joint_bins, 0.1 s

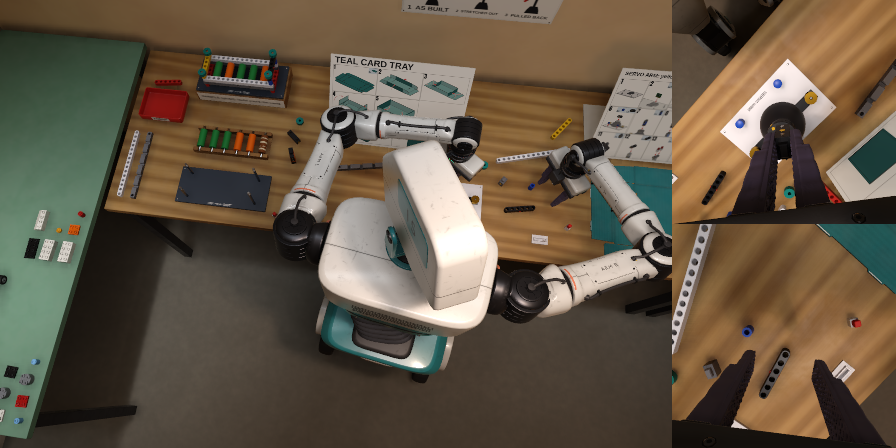R joints 81 60 -98 93 -96 75 -95, 469 -360 119, 0 0 -100, -78 -62 0, 64. L joints 78 2 -79 91 78 -100 58, 389 -61 216, -1 0 -100, 49 87 0, 15. Torso joints 385. Base. Camera -209 29 1524, 28 12 -95, 28 -96 -4

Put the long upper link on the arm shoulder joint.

128 128 128 128 128 128 128 127 126 123 130 119 124 128 155 14 128 128 128 128
